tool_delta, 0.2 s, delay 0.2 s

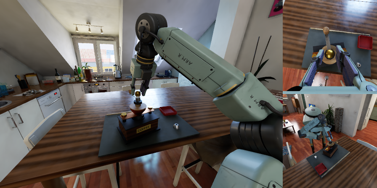R -15 128 420, -18 88 44, 93 0 37, 36. Base. Head 13 19. Camera 352, 0 32 95, 100 0 0

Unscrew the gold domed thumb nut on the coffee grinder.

R501499499487500524483 B500500500
